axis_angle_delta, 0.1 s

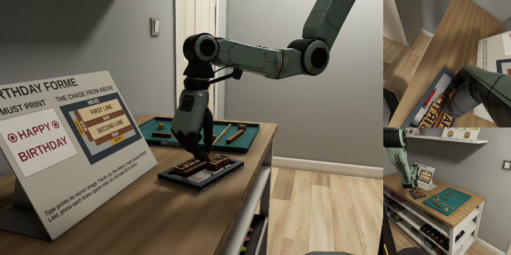R 360 451 67, -5 -45 -89, 9 89 -45, 5, tips 20 40 149, 22 74 150, 8 54 76, -14 52 67. Base. Camera -54 1205 349, 50 -83 -24, -86 -51 0

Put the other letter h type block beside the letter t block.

position: 0.1 -0.1 -0.2; rotation: 0.84 0.38 -0.39 0.1; gripper: 0.0; thumb: 0.2 1.0 -0.3; index: 0.1 -1.0 -0.3; middle: 0.0 0.0 0.0; ring: 0.0 0.0 0.0
base: 0.0 0.0 0.0
